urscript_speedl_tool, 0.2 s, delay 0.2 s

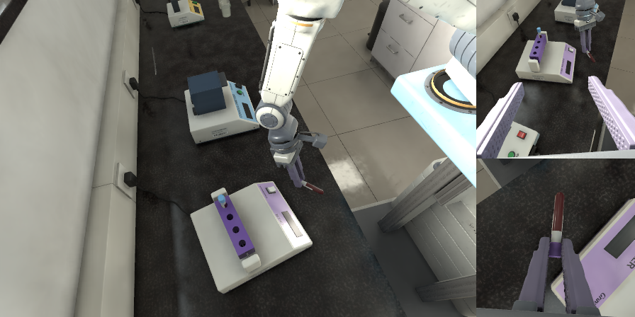R 97 599 318, 27 94 -19, -45 -5 -89, 14. L 217 286 -65, -51 55 66, 79 0 61, 80. Camera 1485, -10 83 55, 99 12 0

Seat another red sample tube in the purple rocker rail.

speedl(in_tool([-0.007, 0.073, -0.093, -0.01, -0.49, -0.49]), a=5) # right
rq_move(254) # right
speedl(in_tool([0.000, 0.000, 0.000, 0.00, 0.00, 0.00]), a=5) # left
rq_move(0) # left
